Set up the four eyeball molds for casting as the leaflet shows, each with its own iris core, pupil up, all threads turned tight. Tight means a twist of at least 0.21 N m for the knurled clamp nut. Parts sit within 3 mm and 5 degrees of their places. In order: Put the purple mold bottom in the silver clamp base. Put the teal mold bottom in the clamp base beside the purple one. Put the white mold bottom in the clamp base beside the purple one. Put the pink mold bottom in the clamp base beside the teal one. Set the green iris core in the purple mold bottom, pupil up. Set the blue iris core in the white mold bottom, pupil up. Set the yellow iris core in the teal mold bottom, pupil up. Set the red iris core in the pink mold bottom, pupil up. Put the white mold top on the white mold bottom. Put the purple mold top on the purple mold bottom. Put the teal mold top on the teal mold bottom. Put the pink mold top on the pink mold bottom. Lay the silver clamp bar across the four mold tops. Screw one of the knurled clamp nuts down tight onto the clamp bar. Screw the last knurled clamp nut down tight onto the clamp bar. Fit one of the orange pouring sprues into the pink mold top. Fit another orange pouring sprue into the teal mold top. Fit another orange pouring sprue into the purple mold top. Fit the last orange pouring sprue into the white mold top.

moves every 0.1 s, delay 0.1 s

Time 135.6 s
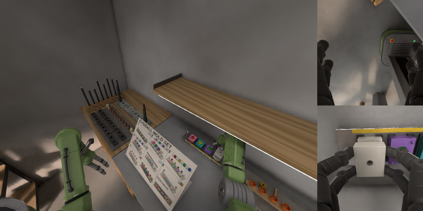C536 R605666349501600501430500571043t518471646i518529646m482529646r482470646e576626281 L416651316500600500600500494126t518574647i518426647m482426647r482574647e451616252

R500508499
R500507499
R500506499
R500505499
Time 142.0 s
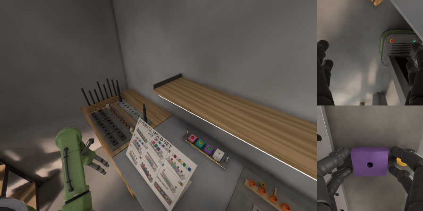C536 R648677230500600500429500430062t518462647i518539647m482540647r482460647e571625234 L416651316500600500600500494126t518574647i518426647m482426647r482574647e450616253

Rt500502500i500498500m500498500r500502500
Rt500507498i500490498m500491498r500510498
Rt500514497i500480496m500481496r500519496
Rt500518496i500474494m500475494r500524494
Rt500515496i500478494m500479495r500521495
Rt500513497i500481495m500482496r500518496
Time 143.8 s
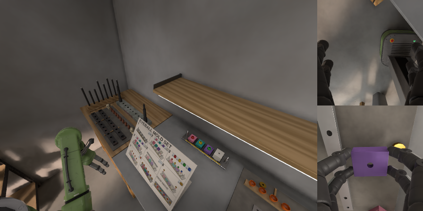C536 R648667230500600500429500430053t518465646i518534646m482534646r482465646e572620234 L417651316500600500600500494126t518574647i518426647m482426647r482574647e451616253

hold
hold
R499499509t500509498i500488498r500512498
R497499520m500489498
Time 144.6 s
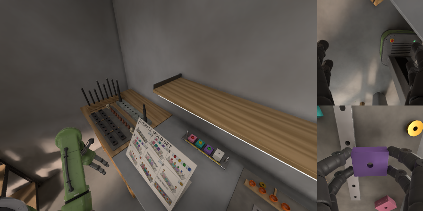C536 R645666245500600500429500429053t518465646i518534646m482535646r482465646e571620236 L416651316500600500600500494126t518574647i518426647m482426647r482574647e450616253

R482498551t500510498i500486497r500513497
R480498551
R478498549m500487498r500513498
R477497549i500487497r500512498
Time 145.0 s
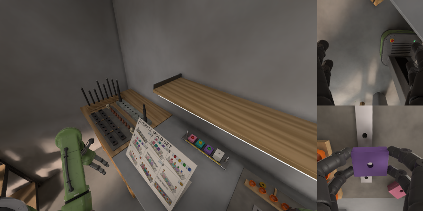C536 R636665269501600499429500429053t518466646i518534646m482535646r482465646e567622240 L416651316500600500600500494126t518574647i518426647m482426647r482574647e450616253

R475498548
R474498548
R474497548
R474497547
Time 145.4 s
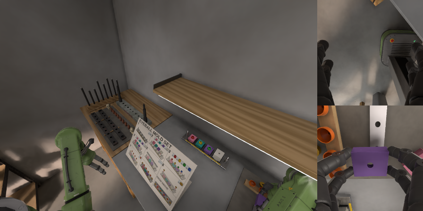C536 R625664289501600499429500429053t518466646i518535646m482535646r482465646e567623243 L417651316500600500600500494126t518574647i518426647m482426647r482574647e451616253

R473498546
R472498546
R471498547
R472498547
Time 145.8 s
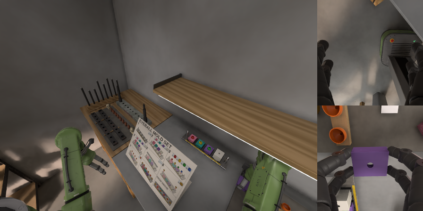C536 R613664309500600499429500429053t518466646i518535646m482535646r482465646e568623251 L416651316500600500600500494126t518574647i518426647m482426647r482574647e451616253

R473498546
R473499547
R473499547
R475498547
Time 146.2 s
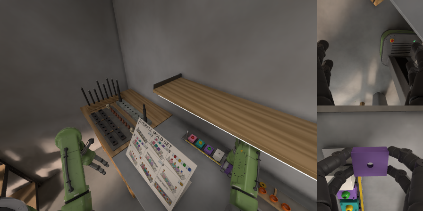C536 R602664329500600499429500429053t518466646i518535646m482535646r482465646e569623262 L416651316500600500600500494126t518574647i518426647m482426647r482574647e451616253

R479498542
R484498536
R489499529
R493498525
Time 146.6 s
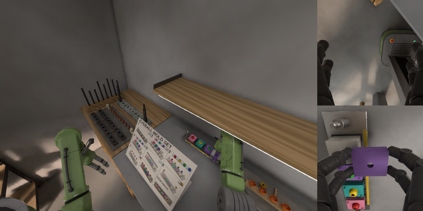C536 R594664344500600499429500429053t518466646i518535646m482535646r482465646e570621274 L417651316500600500600500494126t518574647i518426647m482426647r482574647e451616252

R496498523
R498498524
R502499523
R505500522
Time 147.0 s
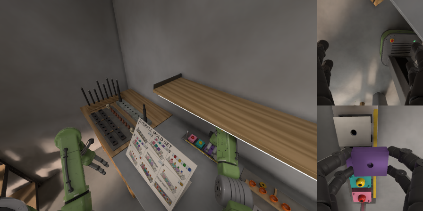C536 R593664355500600499429500429053t518466646i518535646m482535646r482465646e571618283 L416651316500600500600500494126t518574647i518426647m482426647r482574647e451616252

R505504517
R504507511
R503505504
hold
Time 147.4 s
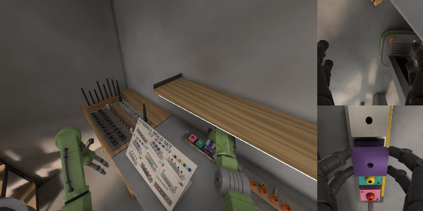C536 R594666360500600499429500429053t518466646i518535646m482535646r482465646e572617287 L416651315500600500600500494126t518574647i518426647m482426647r482574647e451616252

R500499499
hold
hold
R500502499
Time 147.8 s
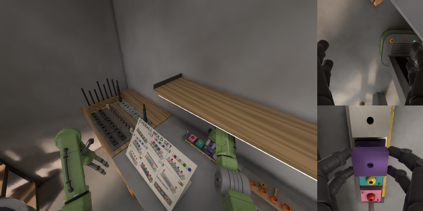C536 R595666360500600500429500429053t518466646i518535646m482535646r482465646e572618287 L416651316500600500600500494126t518574647i518426647m482426647r482574647e451616252

R500506499
R500507498
R500507498500501501500
R500506499
